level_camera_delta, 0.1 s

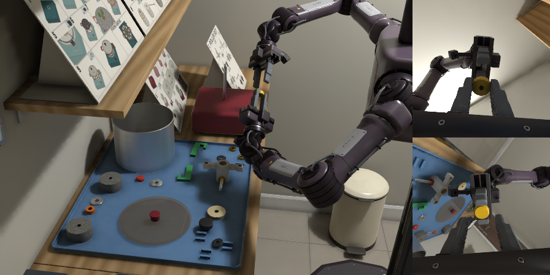R 187 719 1518, -17 50 -85, 60 -63 -49, 40. L 180 745 1473, 17 -50 85, -78 -60 -19, 24. Base. Camera 1008, 0 52 85, 100 -1 0

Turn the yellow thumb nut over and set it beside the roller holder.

R502500499500500500500 L499500500500500500476 B500500500
